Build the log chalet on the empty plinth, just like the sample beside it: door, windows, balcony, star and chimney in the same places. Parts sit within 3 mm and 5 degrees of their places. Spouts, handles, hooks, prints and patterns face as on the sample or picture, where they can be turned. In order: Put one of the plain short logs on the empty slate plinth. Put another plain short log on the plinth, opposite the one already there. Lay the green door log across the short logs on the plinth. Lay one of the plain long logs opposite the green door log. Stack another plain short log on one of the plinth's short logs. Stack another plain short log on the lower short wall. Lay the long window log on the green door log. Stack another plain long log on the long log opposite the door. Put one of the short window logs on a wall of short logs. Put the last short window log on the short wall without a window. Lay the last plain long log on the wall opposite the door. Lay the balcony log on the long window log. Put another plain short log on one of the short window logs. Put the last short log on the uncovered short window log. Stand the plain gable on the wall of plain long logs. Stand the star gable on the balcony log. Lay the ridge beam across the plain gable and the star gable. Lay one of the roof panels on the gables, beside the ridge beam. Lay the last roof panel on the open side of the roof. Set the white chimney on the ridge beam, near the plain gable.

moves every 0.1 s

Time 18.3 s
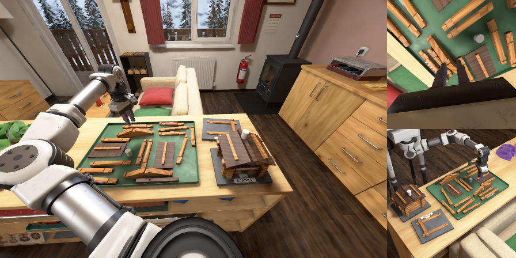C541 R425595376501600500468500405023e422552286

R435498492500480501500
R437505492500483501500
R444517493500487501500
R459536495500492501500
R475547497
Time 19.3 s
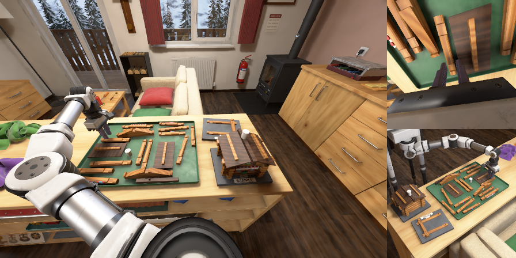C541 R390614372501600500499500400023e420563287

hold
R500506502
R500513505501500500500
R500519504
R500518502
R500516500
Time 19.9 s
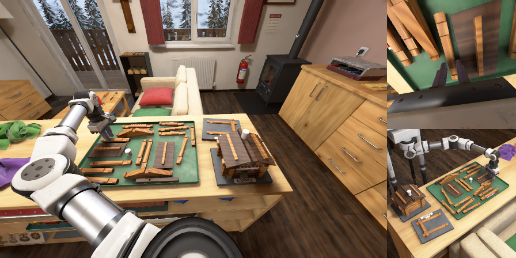C541 R390620373501600501499501400023e420566287

R500513500500500500488
R500509499
R500504500
R500502500
hold
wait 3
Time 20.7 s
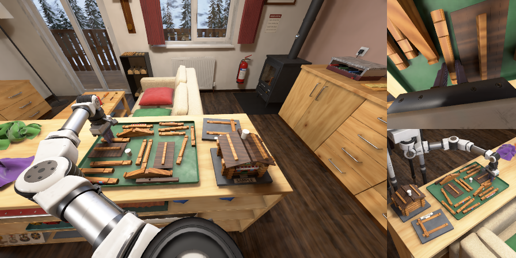C541 R390623373501600501499501400019e419568287

R500490500
R501476500
R502457501
R506447501500499500500
R520447503500497500500
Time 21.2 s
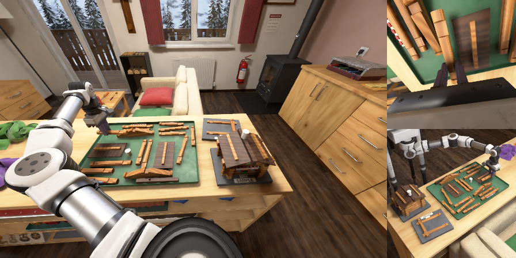C541 R391609374501600501500501400019e421560288

R536458505500495500500
R551476507500490500500
R558492507500484500500
R562502508500480500500
R562506508500479499500
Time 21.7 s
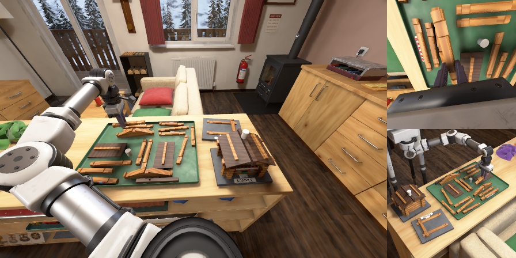C541 R415598376500600501520501402019e421553286

R562508508500479499500
R562508508500479499500
R562508508500478500500
R562508508500478500500
R562508508500478500500
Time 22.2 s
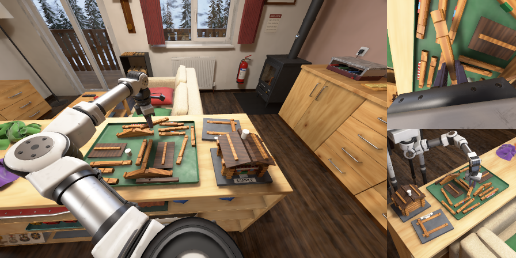C541 R450602380500600500557500418019e425552292

R562507508500479500500
R562507508500479500500
R562507508500479500500
R562507509500478500500
R562507508500478500500
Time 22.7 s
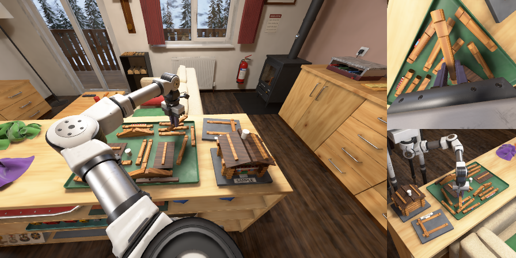C541 R478605384500600500581500441019e434550304

R561508508500478500500
R561508508501479500500
R561508509501479500500
R562508509500479500500
R561509508500481500500
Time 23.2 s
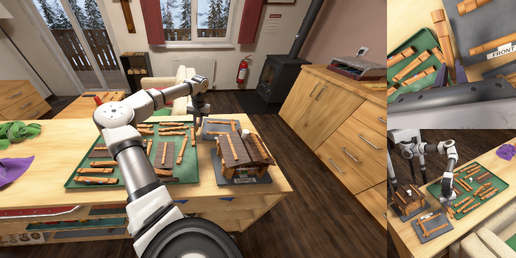C541 R512610388500600499597500478019e450549318

R557511507500485500500
R544513505501491499500
R529514504501495499500
R513510502
R505504501
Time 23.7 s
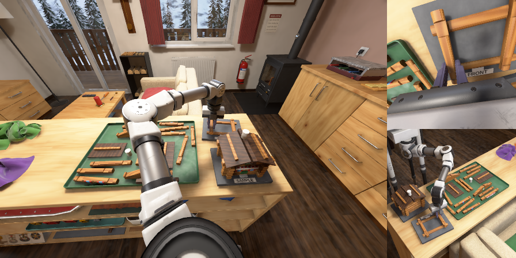C541 R528616389501600500599499490019e463552326

R500500500500500500500
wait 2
R500502501
R500504501
R501507501
R500509500
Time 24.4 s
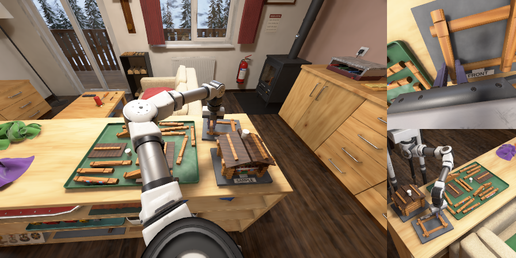C541 R528617390501600499599499489019e463553327

R500508500
R500506500
R500503500
hold
R500501499500501500500
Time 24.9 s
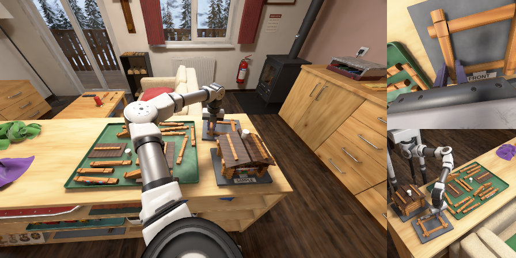C541 R528619390501600500599499489019e463554327

hold
hold
R500501500499500500516
hold
hold
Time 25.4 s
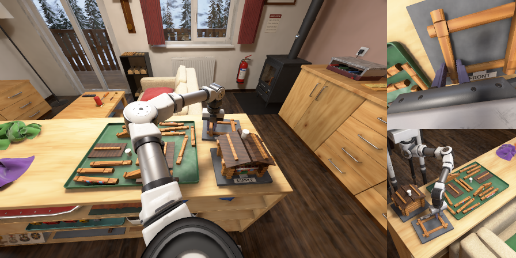C541 R528620390501600500599499489032e463554327

hold
hold
hold
R500493500
R499482500
R490474493
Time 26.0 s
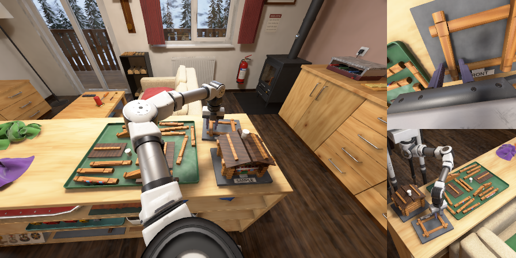C541 R528615389501600500599499489035e463553327

R476475480
R462481469500501500500e459488472
R456490462500502500500
R453497460500503500500
R453501459499503500500
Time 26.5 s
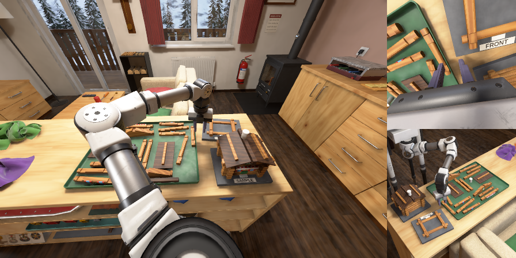C541 R508609373500600501599500486035e444547313

R453503459499503500500
R454505460499503500500
R460508466
R471511475499501500500
R484511485
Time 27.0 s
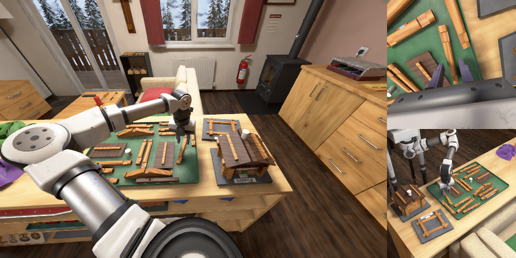C541 R489613358500600500598500483035e427547293

hold
hold
R500500500
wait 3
R500506501501501499500
R500513501
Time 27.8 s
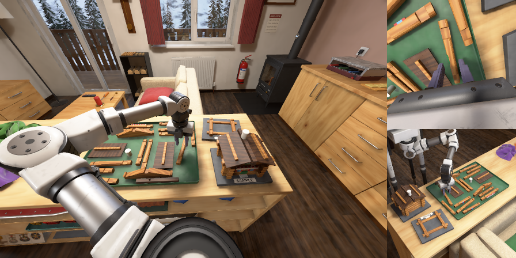C541 R488614357500600500598500482035e426548291

R500518501
R500519500
R500516500
R500513499500500500478
R500508500
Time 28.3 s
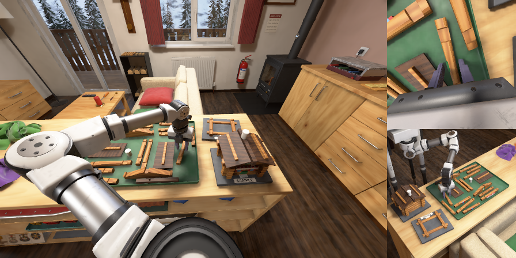C541 R488622357501600500598499482035e425552292

R500505500
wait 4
R500501500500500500491
hold
hold
R500489500
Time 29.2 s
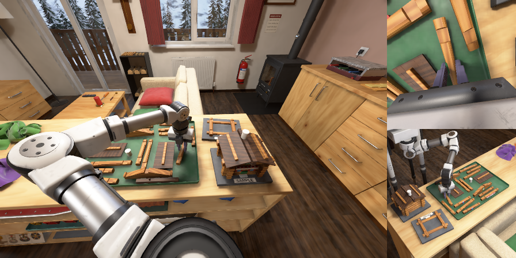C541 R488624357501600500598499482020e425552292

R502477502
R509466510501495500500
R517465519500490500500
R523474526500481500500
R525487528500474501500
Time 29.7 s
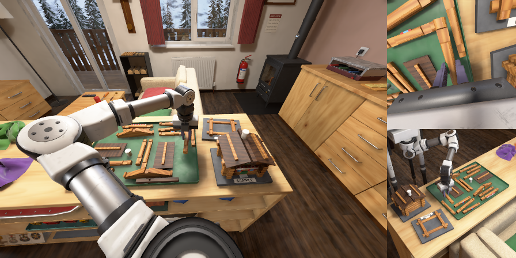C541 R494610363501600500600499495020e431545297

R526496527500469501500
R527499527500469500500e524505530
R529500525500469500500e522513529
R530501522500469500500e524511528
R532500519501469501500
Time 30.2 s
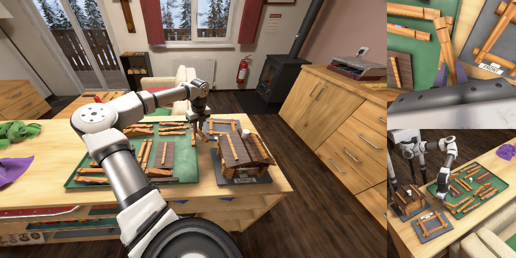C541 R510609376501600500586500551020e443547312

R534500516501469500500
R536500512501469500500
R536500509500468500500
R537500505500468500500
R538500503500469500500
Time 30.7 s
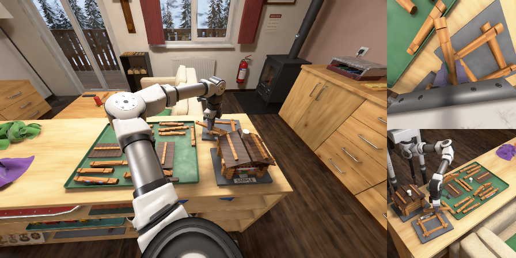C541 R528609381501600500547500588020e458544321

R538502502500470500500e526506516
R537504502500471500500e524511516
R531509501500478500500e520511513
R523510501501487500500
R513508500
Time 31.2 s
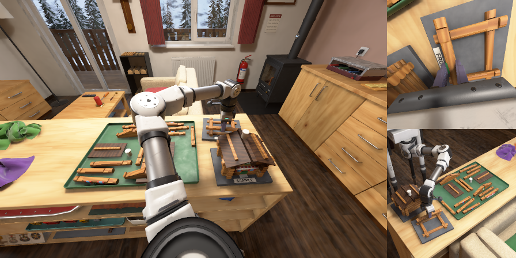C541 R543612381501600500512500599020e469547328

R505504500500498500500
hold
hold
hold
R500503500
R500506500500501500500
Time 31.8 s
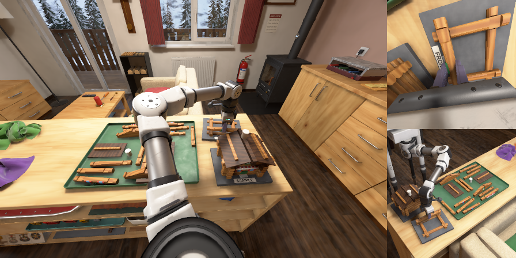C541 R544614381501600500511500599020e470548328

R500509500
R500509500
R500508500
R500506500
hold
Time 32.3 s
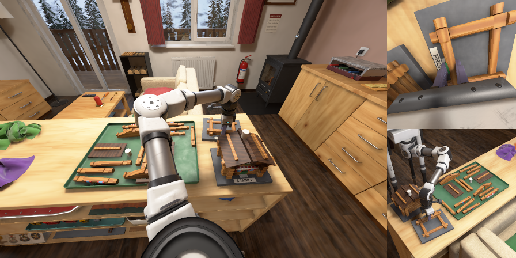C541 R544617382501600500511500599020e470550329

hold
R500501500500500501514
hold
hold
hold
R500498500
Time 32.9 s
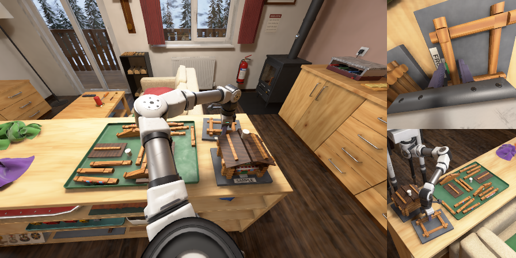C541 R544618382500600500511500599034e470550329

R499488499
R495477498
R478472493
R460476487500499500493
R445486481
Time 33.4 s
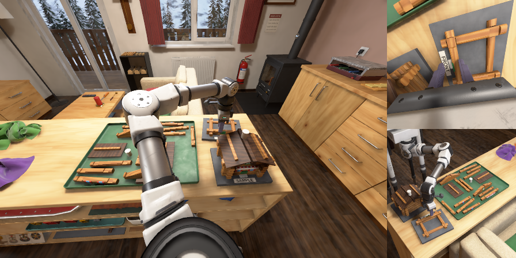C541 R536608379500600500511500599034e463544324

R441495479500498500500
R440500479e449509468
R440501479499498500500e450517467
R440502479499498500500e454514464
R440501479500497500500
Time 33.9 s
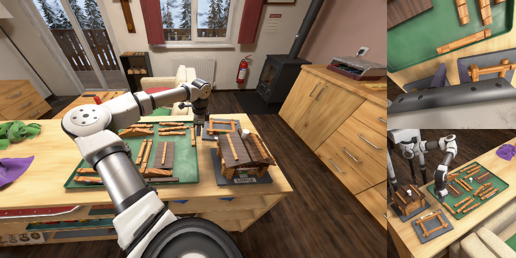C541 R506607369500600500508500600027e439546307

R441501479500497500500
R440502479
R440502479499498500500
R440501479499498500500
R440501479500498500500e477508455
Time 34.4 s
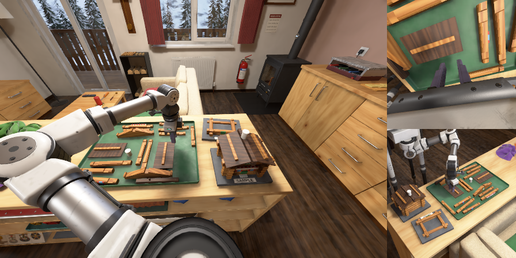C541 R476608359500600500504499600027e423547285

R440502480500498500500
R440502480500497500500
R440501480
R440501479500498500500
R440502479500498500500
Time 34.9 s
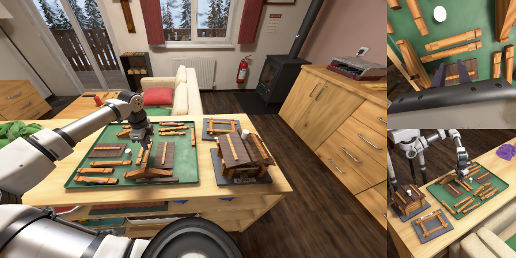C541 R445609349501600501500499600027e414551263

R440502479500497500500
R441502480
R442504480499498501500
R444506481499498501500
R456509485e498510484
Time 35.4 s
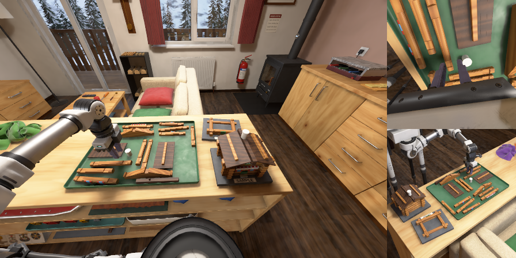C541 R419610340501600501497500600027e412553248

R470511490
R486509495
hold
hold
R500500500
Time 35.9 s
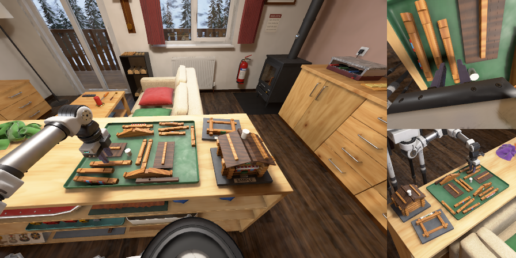C541 R408613337500600500496500600027e412556246

R500500500
R500504500501500500500
R499511500
R498517500
R498519500
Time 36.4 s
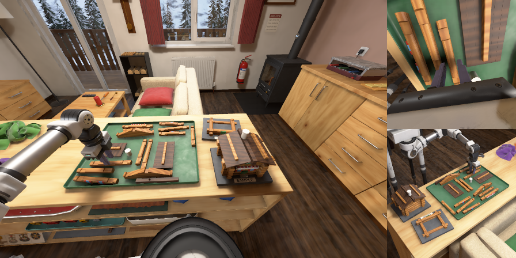C541 R407618337500600501496499600027e411558245

R500517500
R501515500
R500511500500500500484
R500507500
hold
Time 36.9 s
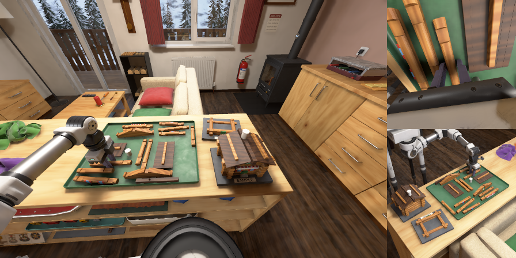C541 R407623337500600501496499600021e411561245

hold
hold
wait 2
R500488500
R502475501
R515464508
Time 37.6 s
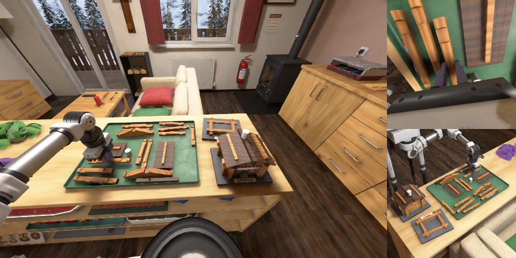C541 R407619337500600501496499600019e411559245

R530465516
R545475524500501500500
R553488528500501500500
R557496530500502500500
R558499530500502500500e505498540
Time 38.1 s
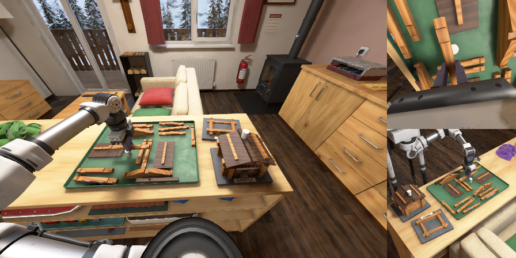C541 R432608349500600501498499600019e413551257

R557500530500502500500
R558501530500502500500
R557501530500502500500
R557500530500502500500
R557499530500502500500
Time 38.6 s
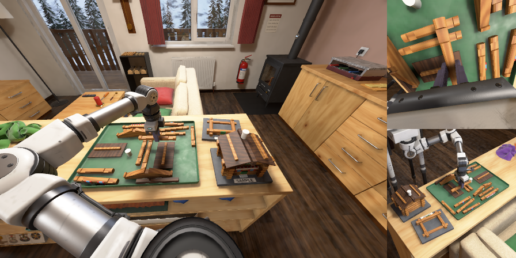C541 R461609364500600500501500600019e419550280

R557500529500502500500
R557500529500502500500
R557500530500502499500
R557500530500502499500
R557501530501502500500
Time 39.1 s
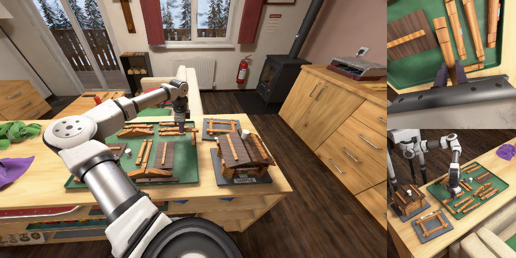C541 R487609377501600500504500600019e434550303

R557500530501502500500
R557499530501502500500
R557500530500502500500e546508538
R557501530500502500500
R557500530500502500500
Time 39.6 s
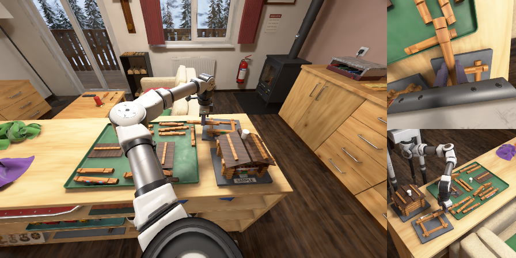C541 R516609391500600499508501600019e456552323

R557500530501503500500
R556502530
R553505529
R542508523501501500500
R529510515
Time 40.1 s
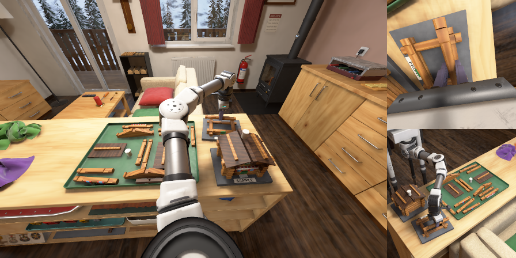C541 R544612405500600499511501599019e485556335

R513508508
hold
hold
hold
R500500500
R501502500
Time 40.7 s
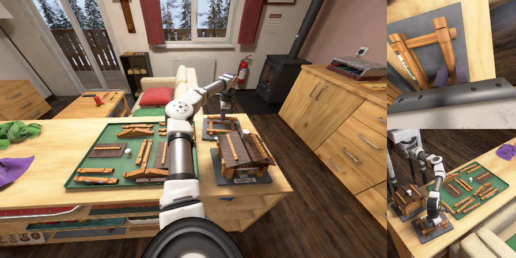C541 R547613406501600500511500599019e490558336

R501506500
R501509500
R501510500
R500509500
R500507500
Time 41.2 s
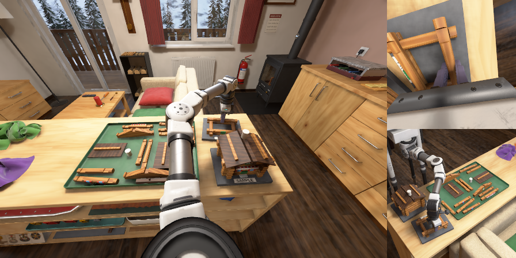C541 R547617406501600500511500599019e490560336

R500505500
hold
hold
R500502500500500501515
hold
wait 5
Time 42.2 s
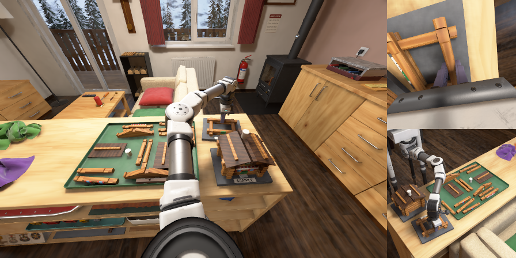C541 R547618407501600500511500599019e489560336

hold
hold
hold
R499497500
R499487499
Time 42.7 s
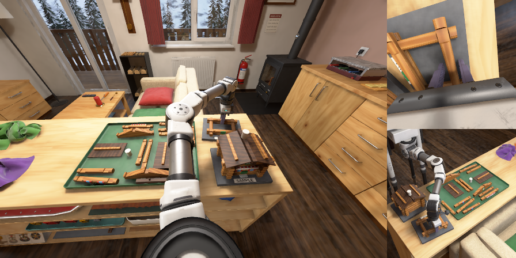C541 R547618406500600500511500599034e490560336

R495476497
R479472489
R461477480500499500496
R448486473
R444495469499499499500
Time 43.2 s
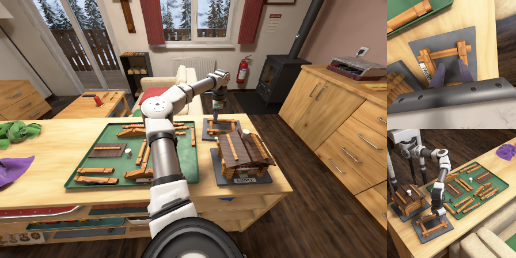C541 R531607398500600501510499599030e474553331

R443500468
R442501468499499500500
R442501468499498500500
R443501469e451498464
R443502469e453501461
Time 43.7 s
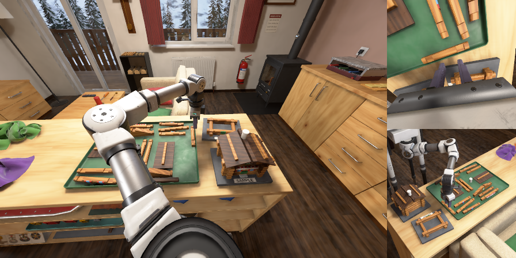C541 R503607383501600500508499600030e446549315

R443502469500499500500e457501459
R443501469500498500500e460500456
R443501469
R443501469499499500500
R443501469499499500500
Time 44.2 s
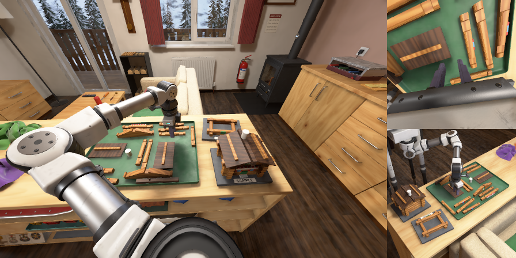C541 R474608368501600501506499600030e426550293

R443501469
R443501469500498500500
R444501469
R444501470e485506454
R444501470499499500500e488507456
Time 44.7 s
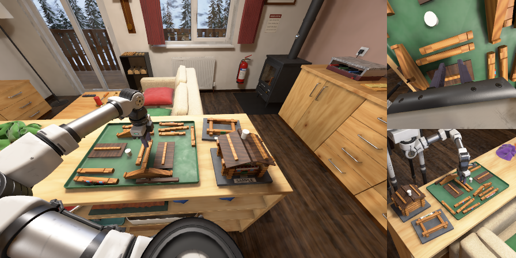C541 R448609355501600501504499600030e416551269

R443501470e490508457
R443501469500498500500
R443501469
R443502470500498501500
R443502470
